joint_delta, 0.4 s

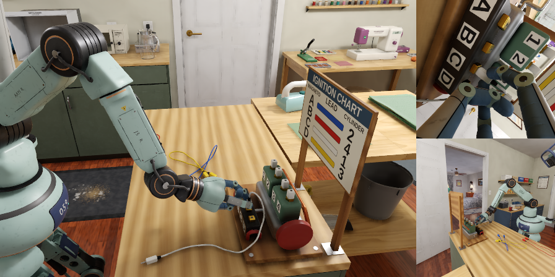R joints 26 42 107 -44 -44 23, 634 -192 949, 88 8 -46, 46 3 89, 19, tips 0 28 103, 12 4 145, -11 3 145. Torso joints 293. Base. Camera 452 -806 1514, 11 86 -50, 99 -13 -1

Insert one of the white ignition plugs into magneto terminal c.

R522525463390479547502t500500500i476492486m523493486 B500500500
